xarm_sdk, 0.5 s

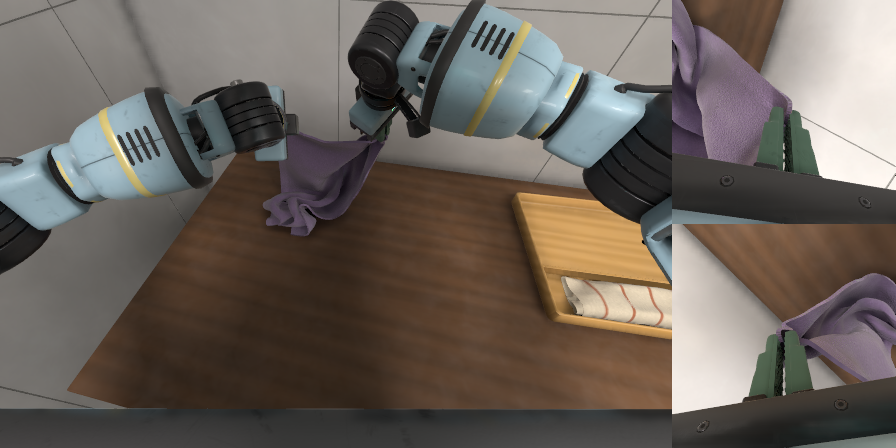R 658 -88 248, 48 -14 -87, -61 66 -44, 5. L 670 108 249, 82 0 -57, 57 2 82, 4. Base. Head 0 50. Camera 164 0 561, 64 0 -77, 0 -100 0
right.set_servo_cartesian([657.9, -88.1, 248.5, -152.9, 13.2, -130.4])
right.set_gripper_position(36)
left.set_servo_cartesian([669.6, 108.5, 249.0, 124.7, 0.8, 90.8])
left.set_gripper_position(29)
base.move(0.0, 0.0, 0.0)
head.move(0.0, 50.0)

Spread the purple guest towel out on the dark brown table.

right.set_servo_cartesian([681.6, -101.2, 327.1, -130.7, 3.6, -95.9])
right.set_gripper_position(0)
left.set_servo_cartesian([684.7, 105.5, 329.5, 126.7, 0.8, 90.4])
left.set_gripper_position(0)
